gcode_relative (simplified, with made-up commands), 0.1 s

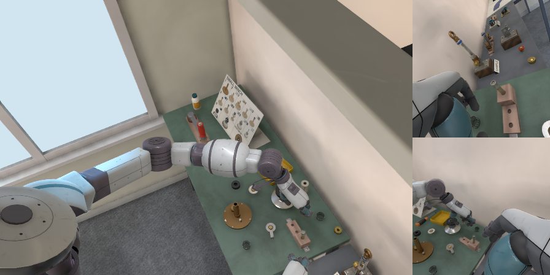R 595 -194 316, -12 45 -88, 97 26 0, 119, tips 21 -14 152, 30 130 154, 6 130 155. L 828 58 106, 11 6 -99, -40 92 1, 26, tips 24 -26 133, 25 -90 135, 9 -54 92. Camera 399 -511 1438, 15 62 -77, 90 -40 -15

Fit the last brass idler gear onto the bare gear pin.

T2 G91 G1 X14.7 Y-13.2 Z-6.2 A0.7 B-2.1 C-3.1 S26.3
